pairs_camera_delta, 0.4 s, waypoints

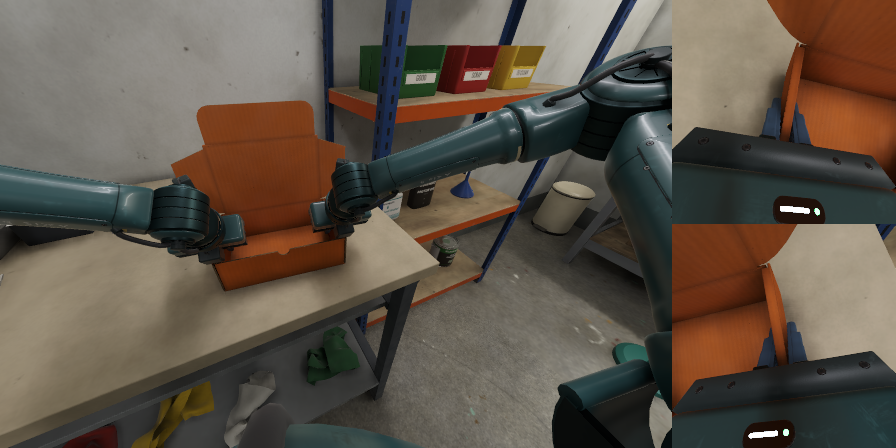R -11 8 547, -18 29 94, 95 -18 24, 11. L -232 46 490, -19 28 94, 95 -18 24, 10. Base. Camera 1214, 0 -80 -60

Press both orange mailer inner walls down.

R: position x=+0 y=+3 z=-3 rotation rx=+0.5 ry=+1.0 rz=+0.7 grip=-1 | L: position x=-5 y=+2 z=-1 rotation rx=+0.0 ry=+0.6 rz=+0.5 grip=-1 | base forward=+0 left=+0 turn_left=+0.0
